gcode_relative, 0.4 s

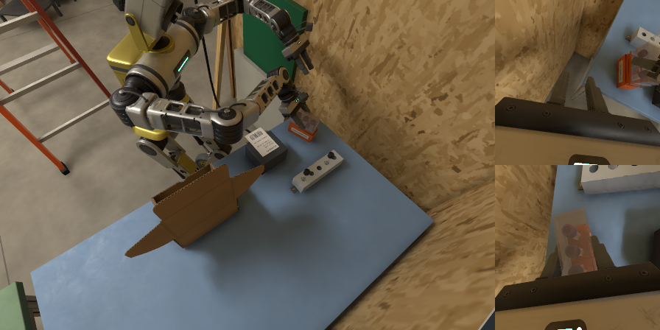R 557 53 938, 63 -8 -77, -32 -93 -17, 44. L 512 266 1007, 69 -24 -68, -34 -94 0, 29. Base. Camera 533 -597 1656, -16 48 -86, 95 30 -1

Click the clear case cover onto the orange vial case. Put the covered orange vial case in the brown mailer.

T1 G91 G1 X5.4 Y1.9 Z-1.2 A0.3 B0.7 C0.0 S33.6
